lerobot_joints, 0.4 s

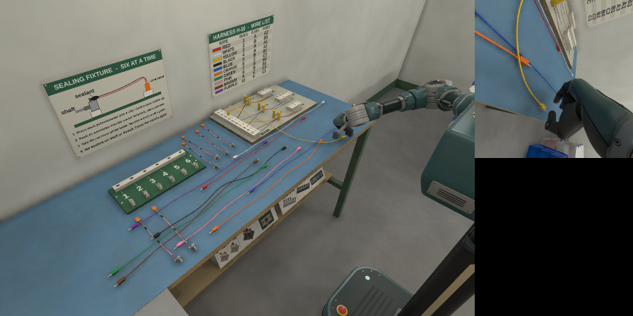R joints 62 53 -85 115 24 -101 64, 500 -268 832, -13 -52 -84, 97 -23 -1, 9, tips 18 30 106, 18 64 108, 6 43 74, -10 41 66, -21 39 60. Torso joints 660. Base. Camera 27 816 1608, 56 -51 -65, -68 -74 -1
{"j1.pos": 62.5, "j2.pos": 52.5, "j3.pos": -84.7, "j4.pos": 114.6, "j5.pos": 23.8, "j6.pos": -100.6, "j7.pos": 64.0, "grip.pos": 9, "thumb_x.pos": 17.9, "thumb_y.pos": 30.2, "thumb_z.pos": 106.4, "index_x.pos": 17.8, "index_y.pos": 64.2, "index_z.pos": 108.0, "middle_x.pos": 6.3, "middle_y.pos": 43.3, "middle_z.pos": 74.4, "ring_x.pos": -9.9, "ring_y.pos": 40.5, "ring_z.pos": 65.9, "little_x.pos": -21.1, "little_y.pos": 39.3, "little_z.pos": 59.9, "t1.pos": 660.3, "forward.pos": 0.0, "left.pos": 0.0, "turn_left.pos": 0.0}

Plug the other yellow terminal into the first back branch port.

{"j1.pos": 61.1, "j2.pos": 45.5, "j3.pos": -90.5, "j4.pos": 107.5, "j5.pos": 17.0, "j6.pos": -107.2, "j7.pos": 61.4, "grip.pos": 9, "thumb_x.pos": 18.0, "thumb_y.pos": 30.1, "thumb_z.pos": 106.5, "index_x.pos": 17.7, "index_y.pos": 64.2, "index_z.pos": 107.9, "middle_x.pos": 6.3, "middle_y.pos": 43.3, "middle_z.pos": 74.5, "ring_x.pos": -10.2, "ring_y.pos": 39.9, "ring_z.pos": 65.5, "little_x.pos": -21.7, "little_y.pos": 39.1, "little_z.pos": 59.3, "t1.pos": 660.4, "forward.pos": 0.1, "left.pos": -0.1, "turn_left.pos": 0.0}
